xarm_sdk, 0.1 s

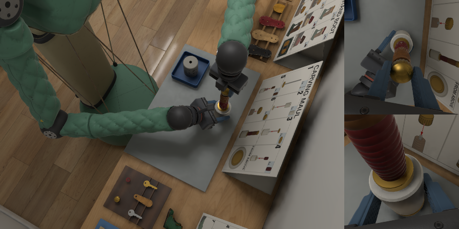R 692 -70 54, 52 64 -57, 77 -63 0, 59. L 693 -69 236, 0 0 -100, 97 -22 0, 31. Camera 808 -527 1213, -23 29 -93, 89 45 -8
right.set_servo_cartesian([692.4, -69.6, 53.9, -179.6, -55.4, 50.4])
right.set_gripper_position(455)
left.set_servo_cartesian([693.1, -68.8, 235.8, 179.8, -0.2, 77.0])
left.set_gripper_position(240)

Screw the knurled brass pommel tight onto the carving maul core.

right.set_servo_cartesian([692.4, -68.8, 53.5, -179.4, -55.5, 50.3])
right.set_gripper_position(377)
left.set_servo_cartesian([693.3, -68.8, 231.2, 179.8, -0.2, 77.0])
left.set_gripper_position(1)
